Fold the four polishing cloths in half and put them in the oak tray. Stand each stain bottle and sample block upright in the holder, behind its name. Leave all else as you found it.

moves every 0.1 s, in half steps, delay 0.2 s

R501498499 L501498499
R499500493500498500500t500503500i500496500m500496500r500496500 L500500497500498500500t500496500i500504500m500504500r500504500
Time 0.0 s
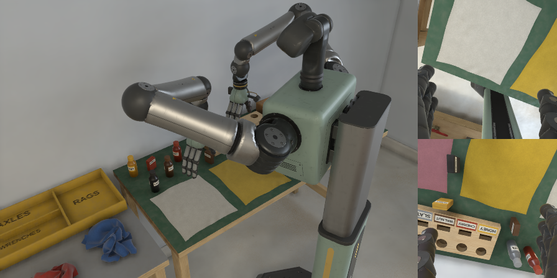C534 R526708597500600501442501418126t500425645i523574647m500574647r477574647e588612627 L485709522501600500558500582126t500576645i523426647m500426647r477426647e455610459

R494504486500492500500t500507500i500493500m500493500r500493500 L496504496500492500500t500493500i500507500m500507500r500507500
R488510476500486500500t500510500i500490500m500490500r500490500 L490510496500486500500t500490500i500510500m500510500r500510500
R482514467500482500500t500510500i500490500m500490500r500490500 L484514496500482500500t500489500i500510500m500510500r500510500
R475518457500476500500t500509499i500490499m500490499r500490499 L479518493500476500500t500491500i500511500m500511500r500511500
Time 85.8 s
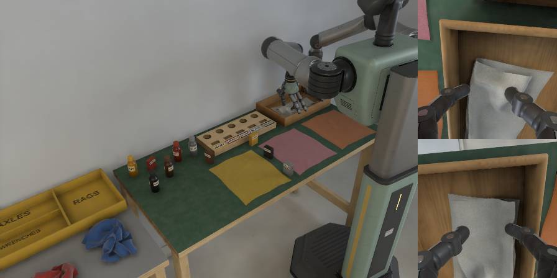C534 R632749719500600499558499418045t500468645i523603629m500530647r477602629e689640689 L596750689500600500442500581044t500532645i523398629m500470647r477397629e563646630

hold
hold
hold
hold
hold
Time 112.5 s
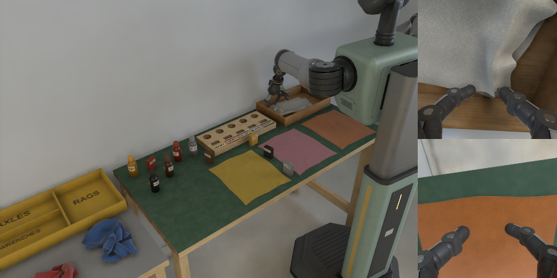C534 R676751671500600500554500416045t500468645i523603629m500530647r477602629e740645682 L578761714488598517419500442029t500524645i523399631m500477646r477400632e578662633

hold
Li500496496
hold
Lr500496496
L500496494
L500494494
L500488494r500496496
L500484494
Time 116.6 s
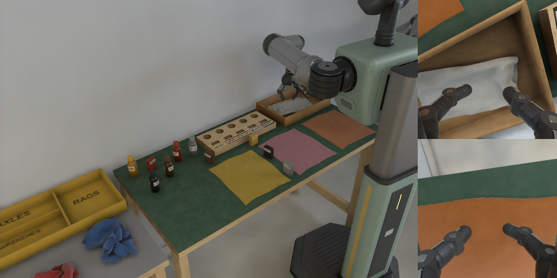C534 R676752671500600500554500416040t500470645i523599632m500528647r477603629e740646682 L597740693499600503400499494039t500529645i523400631m500472647r477399630e564642630

R500502500 L540500447497534500500
R500504500 L543504447497534500500
L544506445499534499500
R500502497 L546504444499534499500
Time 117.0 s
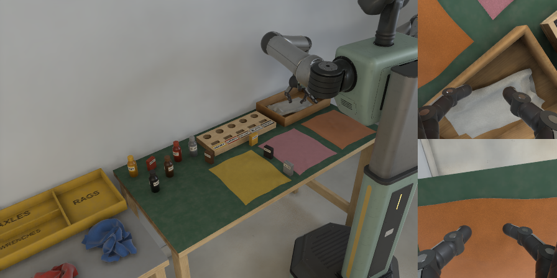C534 R676753671500600500554500416040t500470645i523599632m500528647r477603629e740646682 L606740682500600501402500520039t500529645i523400631m500472647r477399630e562640629

R500502497 L544504442500534500500
R500502497 L542506445500532500500e510496504
R500504497 L543506444499532499500e514494506
R499504499 L543504444499534499500
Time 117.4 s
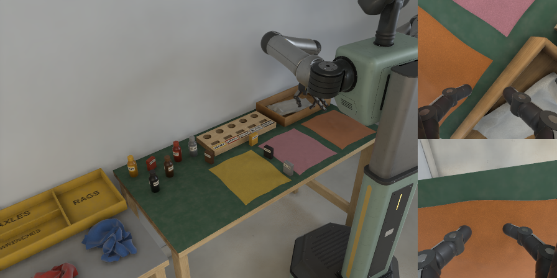C534 R677754671500600500554500416040t500470645i523599632m500528647r477603629e740647682 L615741670500600500411500545039t500529645i523400631m500472647r477399630e562640629

R500502500 L543504444500534500500
R500502500 L543504444500534500500
R501502499 L543506444499534499500
R501502499 L539512448499532499500
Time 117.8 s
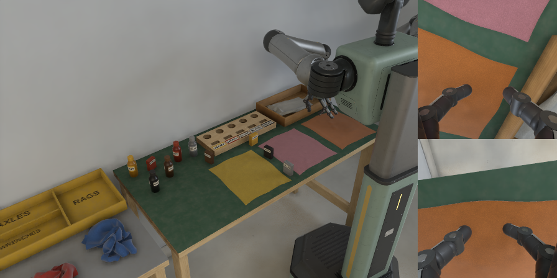C534 R677755671500600500554500416040t500470645i523599632m500528647r477603629e739647682 L625743659500600500425500566039t500529645i523400631m500472647r477399630e565639630

R499502499499500499500 L534520455500528500500
R499502499 L523532466500520500500
R499502499 L514542478500512500500e514540506
R500502497 L506546489
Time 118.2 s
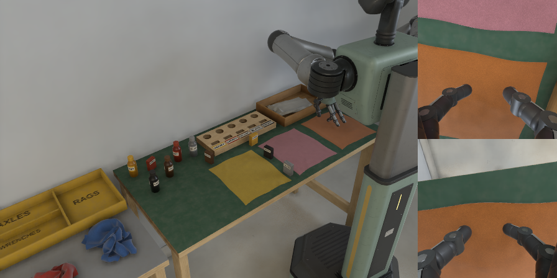C534 R677756671500600500554500416040t500470645i523599632m500528647r477603629e739648682 L634746648500600500442501582039t500529645i523400631m500472647r477399630e570640632

L501542496
L499528499
L500516497
hold
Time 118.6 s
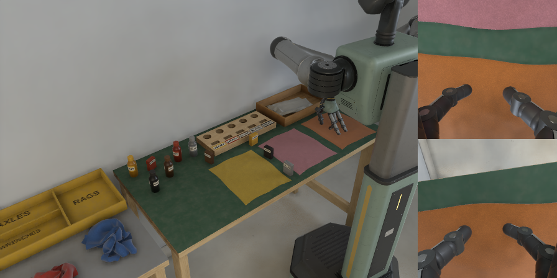C534 R677757672500600499554499416040t500470645i523599632m500528647r477603629e739648683 L636755645500600499447501585039t500529645i523400631m500472647r477399630e572648633

hold
hold
hold
hold
L499498501
